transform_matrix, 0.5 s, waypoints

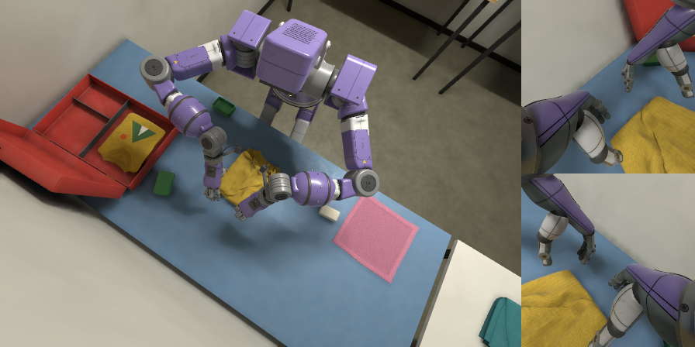R 492 -91 887, -11 12 -99, 98 17 -9, 96, tips 15 -12 123, 21 105 125, 4 106 125, -13 107 121. L 519 36 889, -16 -9 -98, -87 49 10, 60, tips 15 -9 124, 21 -84 125, 4 -84 125, -13 -85 121. Base. Camera 733 104 1899, -32 -7 -94, -42 91 8
right matrix: -0.154 0.982 -0.108 0.492 0.979 0.167 0.119 -0.091 0.135 -0.087 -0.987 0.887; gripper: 0.096; thumb: 0.015 -0.012 0.123; index: 0.021 0.105 0.125; middle: 0.004 0.106 0.125; ring: -0.013 0.107 0.121
left matrix: -0.472 -0.866 -0.164 0.519 -0.868 0.489 -0.086 0.036 0.154 0.102 -0.983 0.889; gripper: 0.060; thumb: 0.015 -0.009 0.124; index: 0.021 -0.084 0.125; middle: 0.004 -0.084 0.125; ring: -0.013 -0.085 0.121
base: 0.000 0.000 0.000

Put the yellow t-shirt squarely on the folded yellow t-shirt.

right matrix: -0.025 0.993 -0.117 0.493 0.988 0.043 0.149 -0.092 0.153 -0.112 -0.982 0.882; thumb: 0.015 -0.012 0.124; ring: -0.013 0.106 0.121
left matrix: -0.472 -0.866 -0.164 0.521 -0.868 0.489 -0.088 0.029 0.157 0.101 -0.982 0.883; index: 0.021 -0.085 0.125; middle: 0.004 -0.083 0.125
